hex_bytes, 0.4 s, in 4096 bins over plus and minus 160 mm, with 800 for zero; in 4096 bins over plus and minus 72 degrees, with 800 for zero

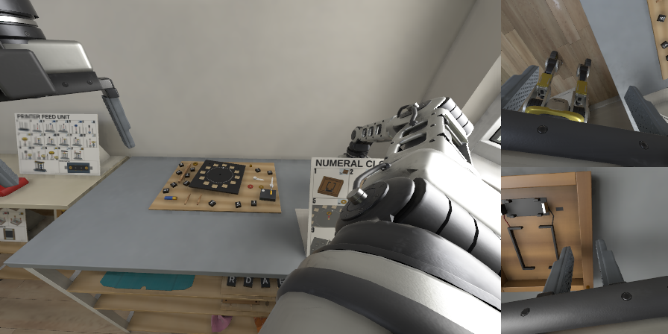R 406 453 556, 1 100 0, -99 1 -15, 30. L -231 111 192, 0 100 0, 66 0 75, 110. Base. Head -49 34. Camera 512, 0 57 82, 100 0 0

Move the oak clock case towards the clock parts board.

7EB81B7FF7EF8018F3BB0800800800800800800000800800800800800
